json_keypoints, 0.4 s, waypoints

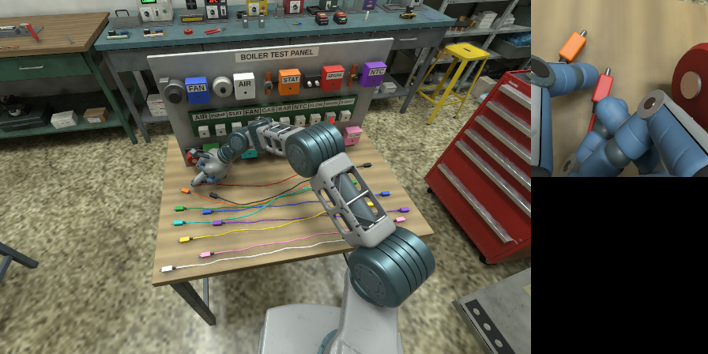R 549 497 21, -2 65 -76, 93 -26 -25, 7, tips 0 -39 157, -23 0 98, 0 -13 136, -2 0 152. Base. Head 9 50. Camera 17 176 698, 64 10 -76, 15 -99 0
{"arm": {"points": [551.3, 419.1, 112.0, 536.4, 501.0, 24.5, 561.3, 493.9, 17.8], "thumb": [0.0, -38.8, 157.3], "index": [-23.3, 0.0, 98.3], "middle": [0.0, -13.1, 135.7], "ring": [-2.4, 0.0, 151.6]}, "base": [0.0, 0.0, 0.000], "head": [0.155, 0.864]}

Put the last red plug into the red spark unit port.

{"arm": {"points": [551.6, 418.3, 101.3, 535.4, 500.8, 14.3, 563.2, 492.9, 6.8], "thumb": [0.0, -38.2, 157.5], "index": [-23.4, 0.0, 98.3], "middle": [0.0, -10.5, 139.7], "ring": [1.9, 0.0, 148.7]}, "base": [0.1, 0.0, 0.000], "head": [0.154, 0.864]}
